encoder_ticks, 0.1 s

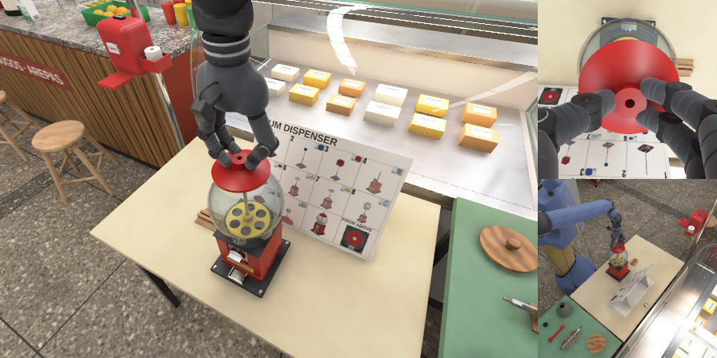R joints 139 28 -120 113 -69 37 96, 662 -103 382, 0 1 -100, 25 97 1, 19, tips 0 -22 176, 15 21 178, -15 19 178. Torso joints 577. Base. Camera 328 -245 709, 65 18 -74, 24 -97 -2
3635,2365,685,3339,1267,2472,3136,19,0,-22,176,15,21,178,-15,19,178,577,0,0,2048

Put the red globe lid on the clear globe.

3635,2365,680,3343,1275,2469,3140,5,0,-10,171,15,11,174,-15,9,175,577,0,0,2048
